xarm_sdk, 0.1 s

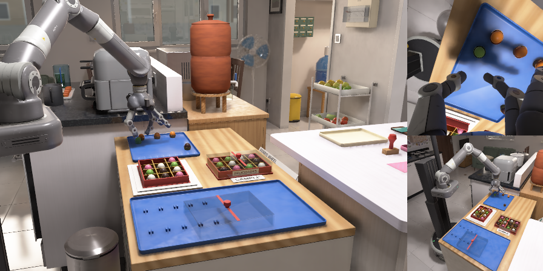R 554 330 75, -2 -1 -100, 98 18 -2, 37, tips 0 -32 176, 30 125 157, 0 29 178, -30 125 157. Base. Camera -8 -1214 535, 47 83 -29, 87 -50 -1
arm.set_servo_cartesian([553.8, 329.5, 75.0, -178.9, 0.5, 100.1])
arm.set_gripper_position(208)
arm.move_thumb(0.0, -31.7, 176.0)
arm.move_index(30.3, 124.6, 157.1)
arm.move_middle(0.0, 29.0, 178.3)
arm.move_ring(-30.3, 124.6, 157.1)
base.move(0.0, 0.0, 0.0)

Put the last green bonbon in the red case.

arm.set_servo_cartesian([554.0, 368.2, 65.5, -179.8, 0.1, 98.0])
arm.move_thumb(0.0, -31.4, 175.9)
arm.move_index(30.3, 124.8, 156.6)
arm.move_middle(0.0, 29.4, 178.4)
arm.move_ring(-30.3, 124.8, 156.6)
